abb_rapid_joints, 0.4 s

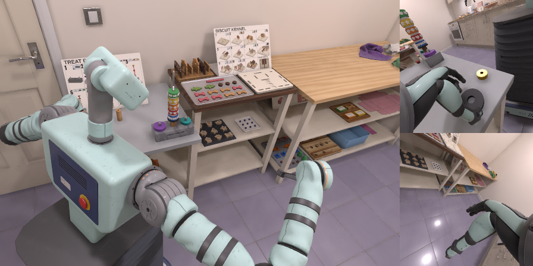R joints -10 84 41 108 110 -89 39, 430 -498 268, 0 0 -100, 100 0 0, 81, tips 13 -10 103, 18 89 104, 3 90 105. L joints -22 53 25 105 139 -106 -18, 239 417 34, -34 -30 -89, -64 77 -1, 44, tips 13 0 100, 13 -78 101, 5 -37 63. Torso joints 189. Base. Camera -212 -526 942, 62 43 -65, 62 -78 8
T_ROB_R: MoveAbsJ [-9.7,83.7,40.9,108.5,109.9,-89.2,38.8], vmax, fine, tool0;
T_ROB_R: g_MoveTo 80.6;
T_ROB_R: Set_thumb [12.6,-10.4,103.3];
T_ROB_R: Set_index [17.8,89.0,104.3];
T_ROB_R: Set_middle [3.4,89.6,105.3];
T_ROB_L: MoveAbsJ [-21.8,53.3,25.3,105.2,138.8,-106.3,-18.0], vmax, fine, tool0;
T_ROB_L: g_MoveTo 44.1;
T_ROB_L: Set_thumb [12.9,-0.4,100.4];
T_ROB_L: Set_index [12.7,-77.7,100.8];
T_ROB_L: Set_middle [5.2,-36.7,62.9];
Set_torso [188.7];
Set_base [0.0,0.0,0.0];

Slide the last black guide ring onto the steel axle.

T_ROB_R: MoveAbsJ [-9.7,83.8,40.9,108.5,109.9,-89.2,38.8], vmax, fine, tool0;
T_ROB_R: Set_thumb [12.6,-10.3,103.3];
T_ROB_L: MoveAbsJ [-20.6,52.4,24.0,103.3,137.6,-106.4,-19.4], vmax, fine, tool0;
T_ROB_L: g_MoveTo 43.8;
T_ROB_L: Set_thumb [12.3,-0.7,100.1];
T_ROB_L: Set_middle [5.2,-36.7,63.2];
Set_base [-0.1,0.0,0.0];
